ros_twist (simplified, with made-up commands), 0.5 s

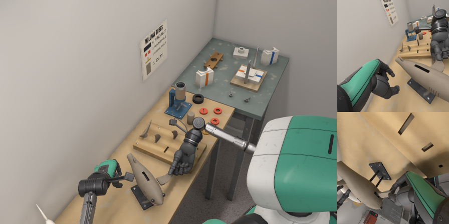R 453 48 86, -46 89 8, 1 10 -100, 0, tips 15 40 124, 16 55 125, 7 45 62, -10 43 56, -22 42 51. L 508 227 135, 4 -28 -96, -89 43 -16, 16, tips 15 -25 124, 16 -69 126, 6 -43 74, -10 -40 66, -22 -39 59. Base. Camera -103 437 1056, 59 -41 -69, -57 -82 -1

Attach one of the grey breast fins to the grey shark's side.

right_twist: {linear: {x: 0.003, y: 0.018, z: 0.005}, angular: {x: -0.02, y: 0.02, z: 0.02}}
right_gripper: {position: 0.000}
right_thumb: {thumb_x: 0.000, thumb_y: 0.000, thumb_z: 0.000}
right_index: {index_x: 0.000, index_y: 0.000, index_z: 0.000}
right_middle: {middle_x: 0.000, middle_y: 0.000, middle_z: 0.000}
right_ring: {ring_x: 0.000, ring_y: 0.000, ring_z: 0.000}
right_little: {little_x: 0.000, little_y: 0.000, little_z: 0.000}
left_twist: {linear: {x: 0.000, y: 0.000, z: 0.000}, angular: {x: 0.00, y: 0.00, z: 0.00}}
left_gripper: {position: 0.016}
left_thumb: {thumb_x: 0.000, thumb_y: 0.000, thumb_z: 0.000}
left_index: {index_x: 0.000, index_y: 0.000, index_z: 0.000}
left_middle: {middle_x: 0.000, middle_y: 0.000, middle_z: 0.000}
left_ring: {ring_x: 0.000, ring_y: 0.000, ring_z: 0.000}
left_little: {little_x: 0.000, little_y: 0.000, little_z: 0.000}
cmd_vel: {linear: {x: 0.000, y: 0.000}, angular: {z: 0.000}}
